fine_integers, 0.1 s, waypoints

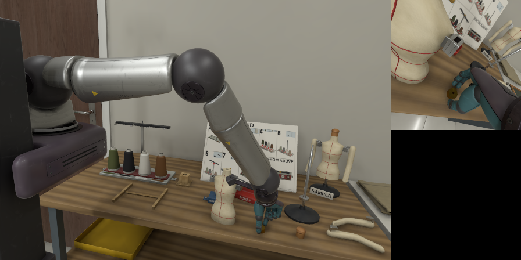R 341 -515 21, 0 0 -100, 97 -25 0, 36, tips 15 21 125, 24 71 125, 6 72 125, -10 40 66, -22 40 59. Base. Camera -409 -461 507, 94 23 -24, 24 -97 5
34132,-51486,2124,-24847,-19177,-23,3626,1477,2058,12461,2364,7142,12529,640,7226,12493,-992,4025,6575,-2163,3954,5894,0,0,0

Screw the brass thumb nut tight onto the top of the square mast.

34139,-51556,1632,-24860,-19212,-66,1998,1499,2964,12467,2365,6194,12532,638,6472,12494,-995,4016,6573,-2141,3955,5866,40,42,-3
